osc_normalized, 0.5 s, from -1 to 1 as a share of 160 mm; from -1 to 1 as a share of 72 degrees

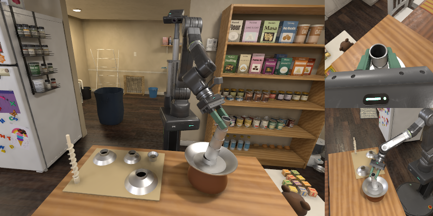R 652 4 300, 63 42 -66, 55 -83 0, 36. Base. Camera 1148 -330 565, -92 16 -35, 16 99 3

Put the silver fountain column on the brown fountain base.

[-0.110, -0.068, -0.054, 0.055, -0.074, 0.000, 0.54, 0.000, 0.000, 0.000]
